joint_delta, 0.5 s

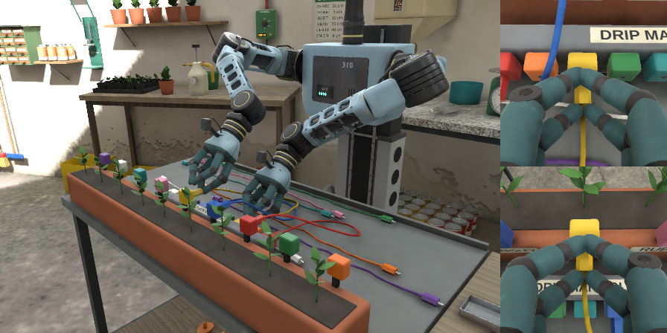R joints 106 5 -122 76 -119 53 0, 655 3 137, 74 1 -67, 1 -100 0, 0, tips 19 -3 129, 19 5 131, -19 9 130, -19 -8 131. L joints 98 26 -123 106 -148 62 17, 573 88 59, 76 0 -65, 0 -100 0, 0, tips 19 2 130, 19 -6 133, -19 -8 131, -19 8 131. Torso joints 649. Base. Camera 1147 689 478, -65 -68 -34, -72 70 -3

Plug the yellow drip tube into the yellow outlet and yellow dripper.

R482488500452505483475500t500531474i500454450m500454454r500546453 L491491502461503477487500t500467472i500550444m500547452r500453453 B500500500
